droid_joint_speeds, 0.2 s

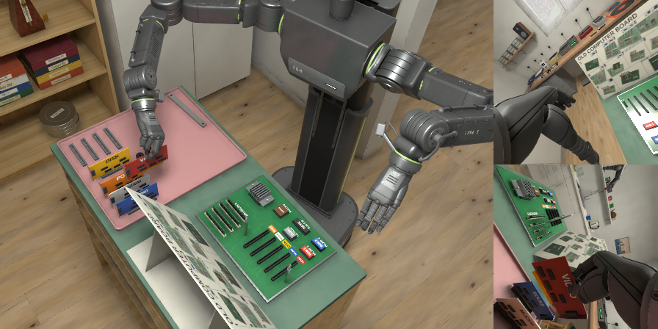R joints 93 59 -100 94 116 -32 -69, 608 -216 179, 52 5 -85, 17 97 16, 0, tips 13 35 103, 20 43 105, 5 43 105, -9 35 47, -18 35 42. L joints 144 74 -123 107 90 -73 32, 500 364 340, 0 0 -100, -100 0 0, 81, tips 13 10 103, 18 -89 104, 3 -90 105, -11 -90 102, -24 -88 86. Torso joints 756. Base. Camera 1150 473 1202, -52 -35 -78, -61 79 4

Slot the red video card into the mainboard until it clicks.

[0.38, -0.45, -0.51, 0.44, -1.27, 0.44, 1.73, 1.00, 0.000, 0.000, 0.000, 0.000, 0.000, 0.000, 0.000, 0.000, 0.000, 0.000, 0.000, 0.000, 0.000, 0.000, 0.000, -0.01, 0.01, -0.01, 0.01, -0.01, 0.01, 0.00, 0.00, 0.000, 0.000, 0.000, 0.000, 0.000, 0.000, 0.000, 0.000, 0.000, 0.000, 0.000, 0.000, 0.000, 0.000, 0.000, 0.007, 0.000, 0.000, 0.00]
